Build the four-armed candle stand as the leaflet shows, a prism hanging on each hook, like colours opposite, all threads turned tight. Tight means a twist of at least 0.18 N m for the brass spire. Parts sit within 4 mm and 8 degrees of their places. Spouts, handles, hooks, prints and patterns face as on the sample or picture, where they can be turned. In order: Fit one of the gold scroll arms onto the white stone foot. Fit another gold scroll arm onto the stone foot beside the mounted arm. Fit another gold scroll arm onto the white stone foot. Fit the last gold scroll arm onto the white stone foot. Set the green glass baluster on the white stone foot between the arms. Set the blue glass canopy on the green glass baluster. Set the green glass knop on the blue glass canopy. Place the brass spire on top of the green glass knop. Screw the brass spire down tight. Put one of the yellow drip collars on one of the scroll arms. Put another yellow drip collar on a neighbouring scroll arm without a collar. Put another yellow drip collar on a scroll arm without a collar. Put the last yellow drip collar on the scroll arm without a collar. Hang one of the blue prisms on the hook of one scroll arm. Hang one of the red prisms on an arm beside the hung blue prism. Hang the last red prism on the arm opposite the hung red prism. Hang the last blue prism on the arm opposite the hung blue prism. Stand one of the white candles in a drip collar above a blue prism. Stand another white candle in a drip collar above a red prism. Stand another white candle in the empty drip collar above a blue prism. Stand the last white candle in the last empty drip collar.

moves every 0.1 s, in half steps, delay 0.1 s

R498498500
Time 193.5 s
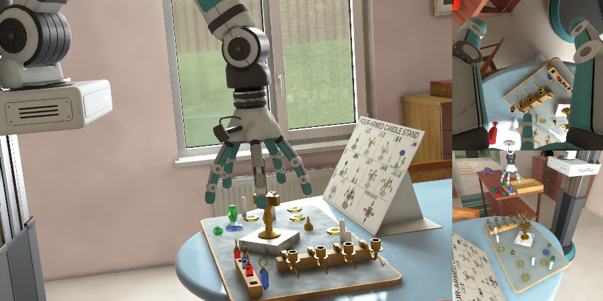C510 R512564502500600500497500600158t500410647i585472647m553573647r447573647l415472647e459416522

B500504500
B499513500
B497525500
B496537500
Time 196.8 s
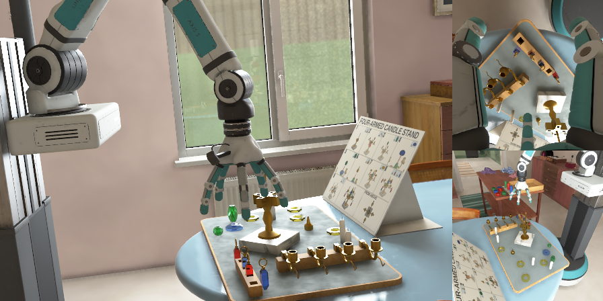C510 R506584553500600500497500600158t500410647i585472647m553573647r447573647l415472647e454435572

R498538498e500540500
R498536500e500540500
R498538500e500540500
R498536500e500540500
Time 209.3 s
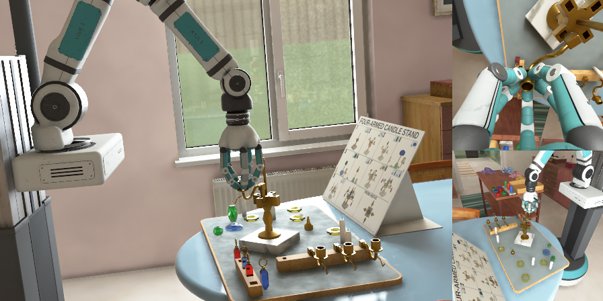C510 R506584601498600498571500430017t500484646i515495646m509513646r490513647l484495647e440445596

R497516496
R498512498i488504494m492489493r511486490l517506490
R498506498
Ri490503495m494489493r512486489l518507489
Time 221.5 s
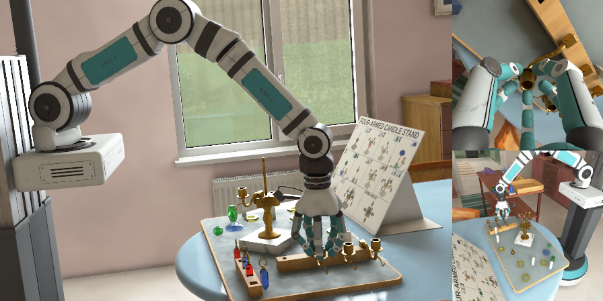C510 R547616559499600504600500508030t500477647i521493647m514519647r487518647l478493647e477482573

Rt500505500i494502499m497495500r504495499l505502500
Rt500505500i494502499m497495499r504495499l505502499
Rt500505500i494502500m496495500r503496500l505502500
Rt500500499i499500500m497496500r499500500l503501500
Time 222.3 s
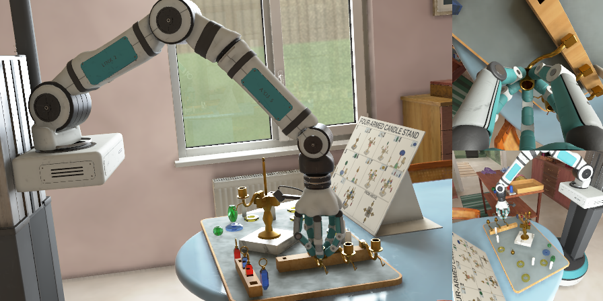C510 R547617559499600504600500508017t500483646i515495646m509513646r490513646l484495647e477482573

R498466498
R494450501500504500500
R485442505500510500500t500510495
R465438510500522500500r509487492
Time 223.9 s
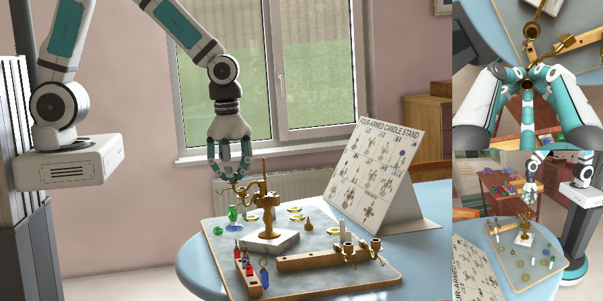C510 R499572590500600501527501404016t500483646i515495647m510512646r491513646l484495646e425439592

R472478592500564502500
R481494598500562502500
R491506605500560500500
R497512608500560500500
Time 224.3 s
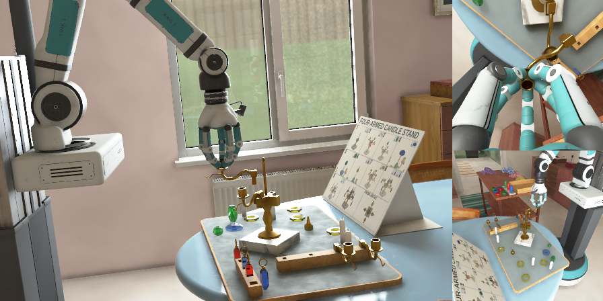C510 R494570609500600501485500401016t500483646i515495647m510512646r491513646l484495646e421438595

R503514607500558500500
R511518595502552500500
R521522580502544500500
R523528557502534500500
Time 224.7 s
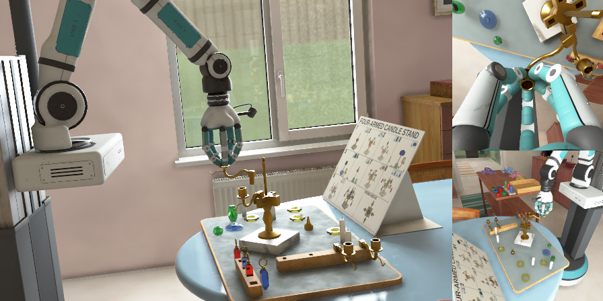C510 R496574631500600500447500415016t500483646i515495647m510512646r491513646l484495646e427440603

R522532533502522500500
R514526514502512500500
R505510503
hold
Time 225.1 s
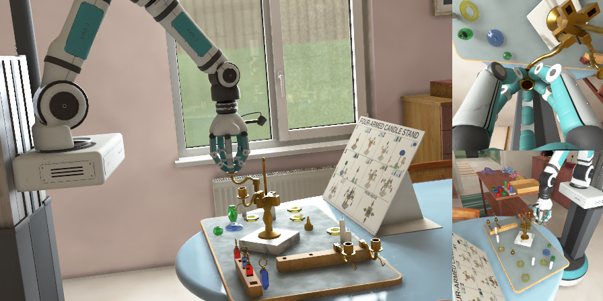C510 R500580638499600500435500424016t500483646i515495647m510512646r491513646l484495646e436444608

R500496498
hold
R499500496500500498500
R501502494r508487492
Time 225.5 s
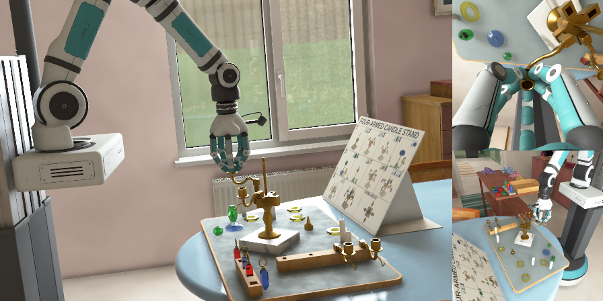C510 R501581638500600500435500424016t500483646i515495647m510512646r491513646l484495646e436444608

R501502494500500498500
R499502496
hold
hold
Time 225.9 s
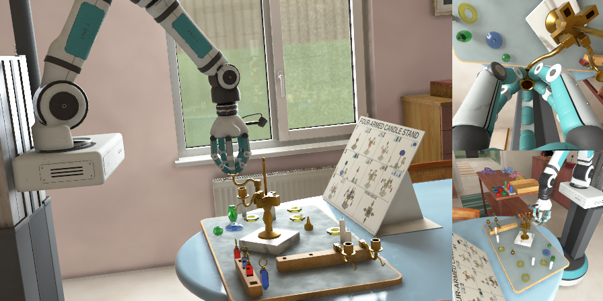C510 R501581637501600500435500424016t500483646i515495647m510512646r491513646l484495646e436445608

hold
hold
hold
R497496496
hold
R497498496
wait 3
R498500500
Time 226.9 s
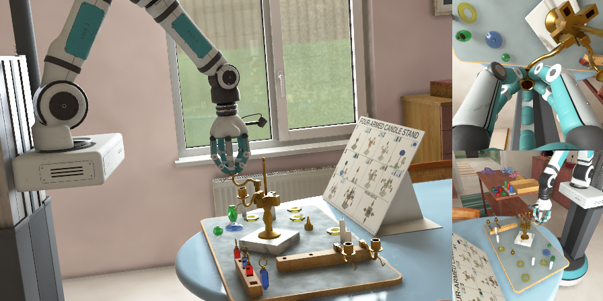C510 R501581637501600500435500424016t500483646i515495647m510512646r491513646l484495646e436444608

R498502500
R500504500
R498508498
R498512498
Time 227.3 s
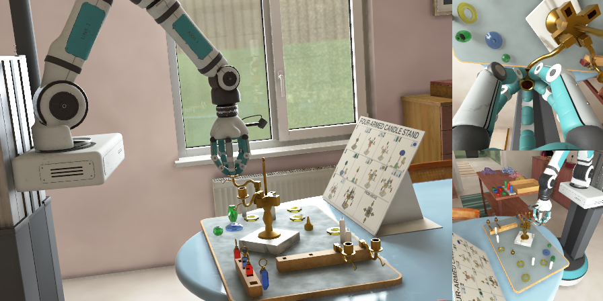C510 R501583638501600500435500424016t500483646i515495647m509512646r491513646l484495646e437445609

R498516498
R498516498
R498514498i484505490m492490493r508487491
R498512498
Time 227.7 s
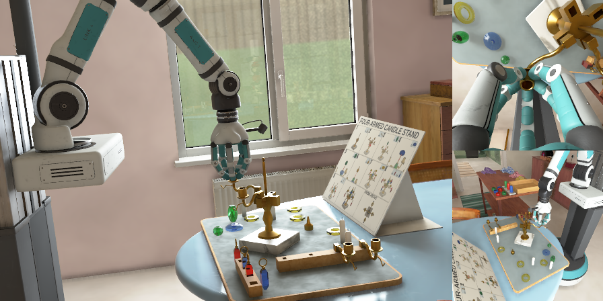C510 R501587638501600500435500424016t500483646i515495647m509512646r491513646l484495646e440446610

hold
R498500498
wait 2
Rt500508496i488504494m495492495r507490494l512503494
Rt500503499i496501498m498497499r502496498l504501498
Rt500499500i501500500m500501500r499500500l499500500
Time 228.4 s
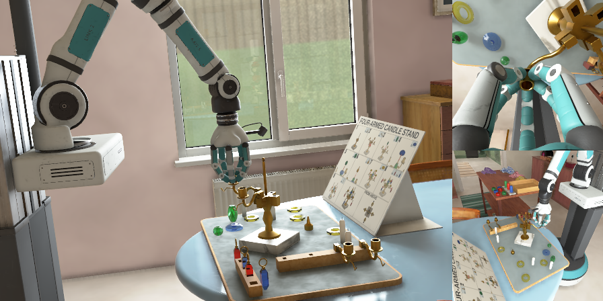C510 R501588638501600500435500424017t500483646i515495646m509513646r490513646l484494646e440447610

hold
Rt500499499m501501499r500500499
Ri501500499r500501499l500500499
Rt500497500i503499500m502502500r499502500l498499500
Rt500496500i505498500m502503500r498504500l496498499
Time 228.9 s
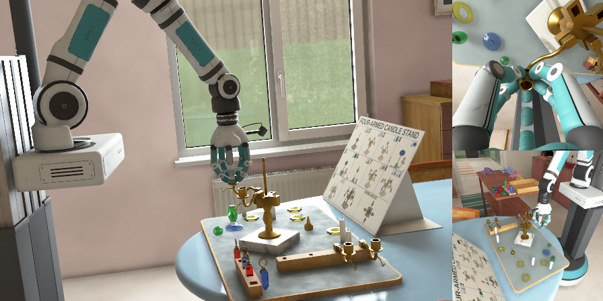C510 R501588638501600500435500424021t500481646i517495646m510514646r488515646l481494647e441447610

Rt500497500i504499500m502503500r498503500
Rm502502500l498499500
Ri502499500m502502500r499501500
Rm501502501
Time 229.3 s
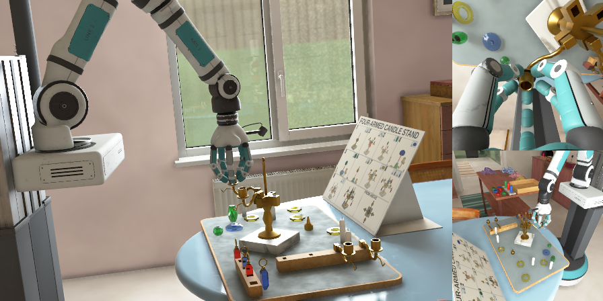C510 R501588638501600500435500424029t500477646i521493646m513518646r486518646l478492646e441447610

Rr500501500
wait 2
R498474498t500497500i502500500m502502500r499502500l498500500
R499448494500496500500
R505440479502484500500
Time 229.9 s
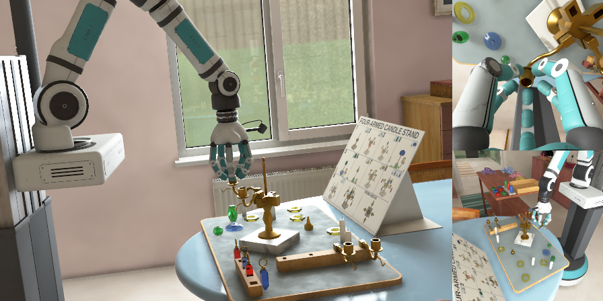C510 R501584638501600500436500423032t500476646i523493646m514520647r486519646l477492646e439446610

R512444462502472500500
R525446439500458500500
R534450422500446500500
R541462416500440500500
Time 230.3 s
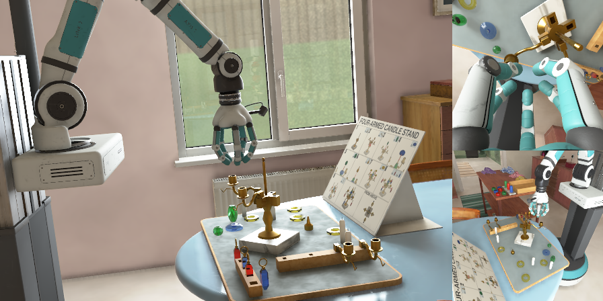C510 R505572628501600501457501410035t500474646i524493646m515521647r485520646l476492646e432442604

R548478421500438500500
R561498425500436498500
R569512428500434498500
R574522429500432498500
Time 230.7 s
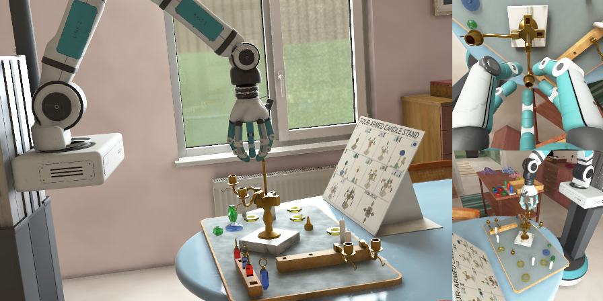C510 R517569611501600502503502400035t500474646i524493646m515521647r485520646l476492647e436443598

R574526429500432498500
R572532430500432498500
R570536430500430498500
R565542429502432498500
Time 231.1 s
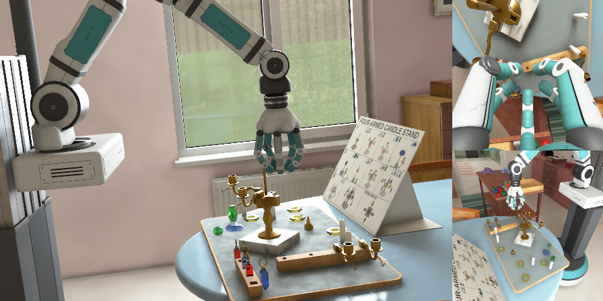C510 R535577594500600503558503419035t500474646i524493646m515521647r485520646l476492646e454453592

R563546429502434498500
R562550431499436496500
R558556432499438496500
R554562434502440498500
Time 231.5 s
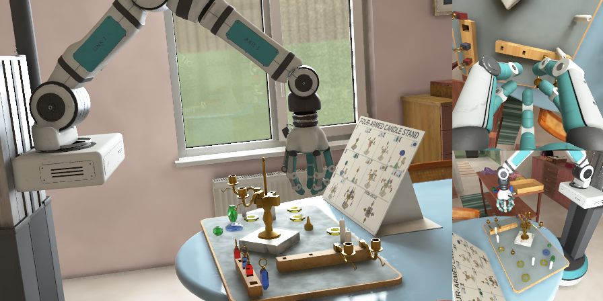C510 R547587580499600503587502450035t500474646i524493646m515521647r485520646l476492646e464462587

R553566437502442498500
R547566442501446496500
R542564447499452496500
R535554456499462496500
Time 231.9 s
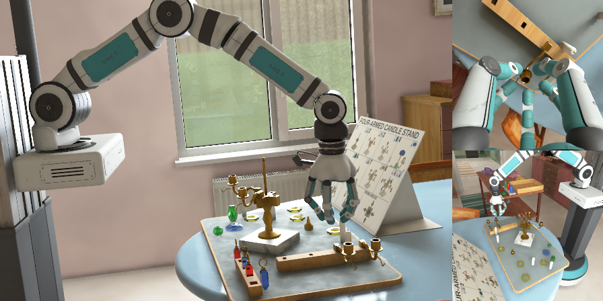C510 R559602567499600505600502490035t500474646i524493646m515521647r485520646l476492646e476478579

R525542466500472498500
R513520482500484498500
R503504495500494498500
hold
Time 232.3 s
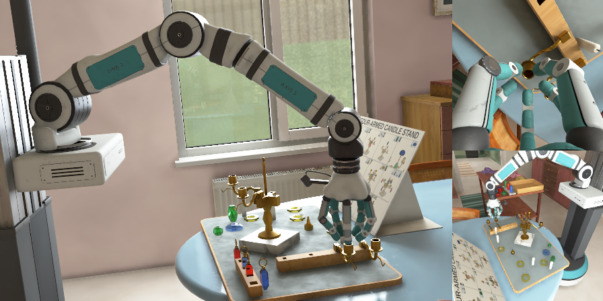C510 R564609560499600504600501509035t500474646i524493646m515521647r485520646l476492646e481490575

hold
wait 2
R498498500
R498498502
hold
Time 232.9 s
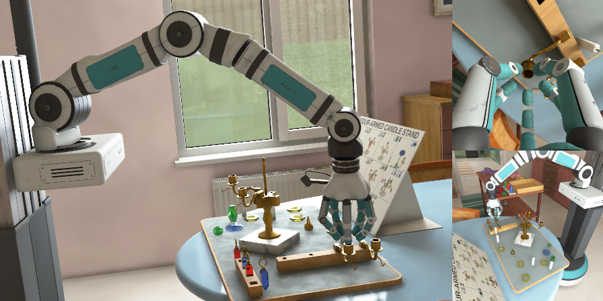C510 R564609561499600504600501509035t500474646i524493646m515521647r485520646l476492646e481490575

hold
hold
R498514498
R496530501
R496534501
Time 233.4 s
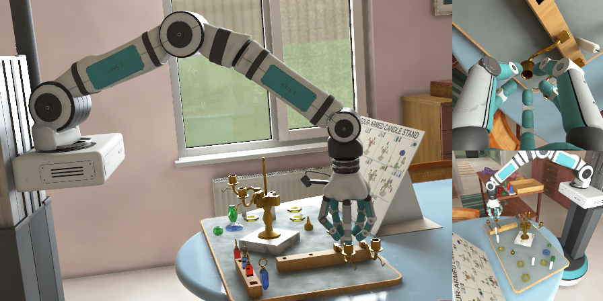C510 R563610561499600504600501509035t500474646i524493646m515521647r485520646l476492646e481491575

R498526500
R498512500
R498502500
hold
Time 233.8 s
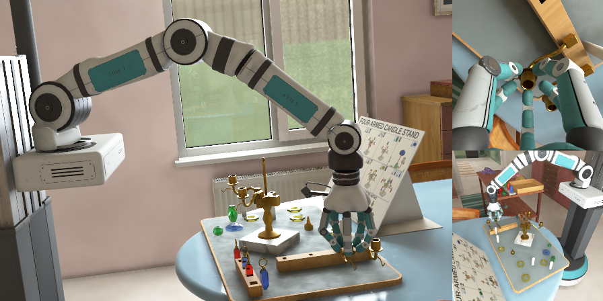C510 R563616561499600504600501509035t500474646i524493646m515521647r485520646l476492646e482494575

hold
Rt500502500i497501500m498497500r502498500l503501500
Rt500504500i496501500m497496500r502496500l505501500
Ri496501500m497496500r502496500
Rt500504500i496501500m497496500r503496500l505502500
Rt500504500i496501500m497496500r503496500l505502500
